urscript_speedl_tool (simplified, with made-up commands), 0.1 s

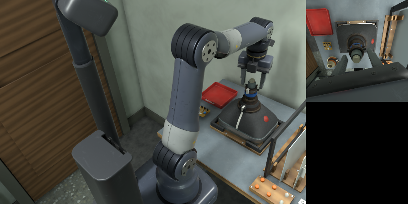R 286 710 863, -1 100 0, 85 1 -52, 58. Camera 960, -9 66 75, 99 13 0

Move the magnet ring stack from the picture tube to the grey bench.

speedl(in_tool([0.000, -0.001, 0.024, 0.00, 0.00, 0.00]), a=5)
rq_move(121)
